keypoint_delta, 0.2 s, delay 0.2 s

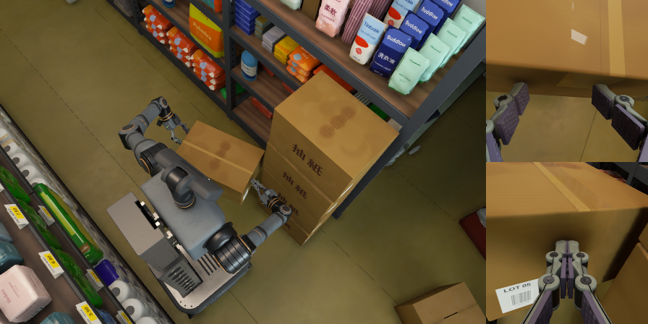R 80 1735 660, -59 24 77, 77 -11 62, 0. L -281 1739 899, 48 75 -46, -38 -30 -88, 84. Camera 2277, 1 91 41, 100 -1 0

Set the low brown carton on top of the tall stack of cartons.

R487486510497493500497493500 L512488494504494501506491491
